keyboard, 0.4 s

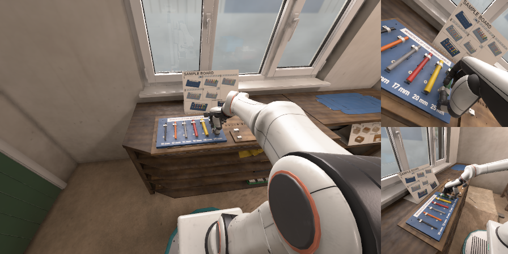R 139 517 550, 0 100 -1, -13 1 99, 8, tips 24 45 154, 25 88 156, 9 61 102, -14 57 88, -30 55 80. Base. Head -7 42. Camera 578, 0 67 74, 100 0 0

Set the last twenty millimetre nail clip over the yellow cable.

> d53 r14 w3 middle 0 0 1 ring 0 0 5 little 1 0 2
